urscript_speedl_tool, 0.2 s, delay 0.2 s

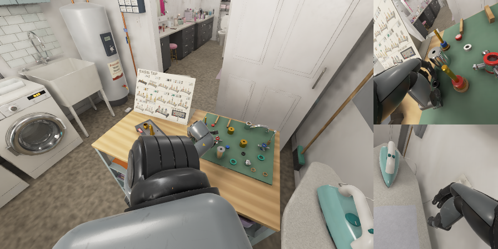R 519 442 -205, 0 100 0, 92 0 40, 34, tips 17 21 123, 26 72 125, 6 72 125, -15 72 121. L 49 663 585, 0 100 0, 20 0 -98, 14, tips 17 -25 107, 26 -67 109, 6 -44 75, -13 -40 67. Base. Head 77 43. Camera 1550, 0 68 74, 100 0 0

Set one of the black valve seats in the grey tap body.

speedl(in_tool([0.000, 0.000, 0.000, 0.00, 0.00, 0.00]), a=5) # right
rq_move(163) # right
set_thumb([0.000, 0.000, 0.000]) # right
set_index([0.000, 0.000, 0.000]) # right
set_middle([0.000, 0.000, 0.000]) # right
set_ring([0.000, 0.000, 0.000]) # right
speedl(in_tool([0.000, 0.000, 0.000, 0.00, 0.00, 0.00]), a=5) # left
rq_move(237) # left
set_thumb([0.000, 0.007, 0.000]) # left
set_index([-0.001, 0.008, 0.003]) # left
set_middle([0.000, 0.000, 0.000]) # left
set_ring([0.000, 0.000, 0.000]) # left
set_base([0.000, 0.000, 0.00])
set_head([0.00, 0.00])
